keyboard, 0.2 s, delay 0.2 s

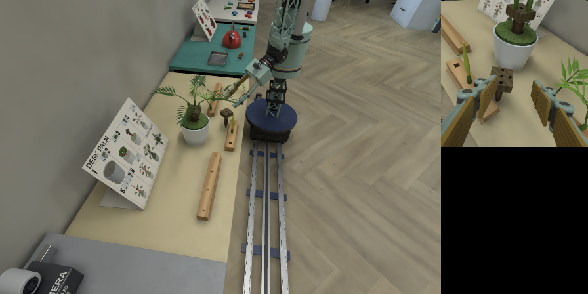R 80 710 1038, -69 59 -42, -57 -8 82, 66. Base. Camera 1583, 1 72 69, 100 -2 0

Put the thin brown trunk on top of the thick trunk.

> d3 f3 s6 k1 q1
